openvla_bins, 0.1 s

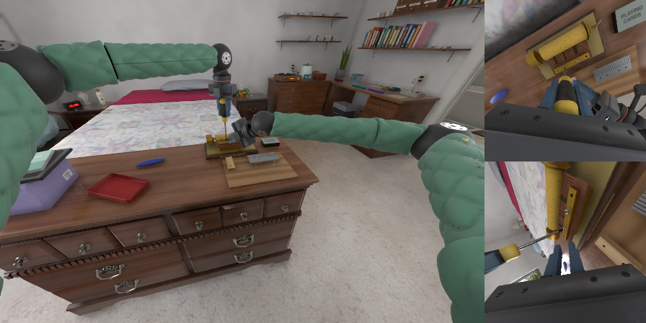R -53 -102 738, -61 16 77, 44 88 17, 14. L -79 -214 719, 1 81 58, 90 25 -37, 29. Base. Head -6 35. Camera 461, 0 -81 -58

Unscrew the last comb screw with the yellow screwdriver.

128 128 128 128 128 128 33 128 128 128 128 95 104 0 128 128 128 128 128
